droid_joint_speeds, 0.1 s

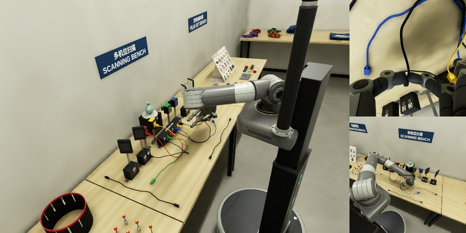R joints -54 87 -67 131 -32 -81 54, 522 -62 73, 35 0 -94, 43 89 16, 0, tips 0 -14 157, 30 103 173, 0 10 160, -30 103 172. Torso joints 879. Base. Camera -272 1027 956, 60 -60 -52, -74 -67 -8

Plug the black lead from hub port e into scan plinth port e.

[0.30, -0.36, 0.01, -0.25, 0.09, -0.62, -0.26, 1.00, 0.000, 0.000, 0.000, 0.000, -0.021, 0.011, 0.000, 0.000, 0.000, 0.000, 0.000, 0.000, 0.007, 0.000, 0.000, 0.00]
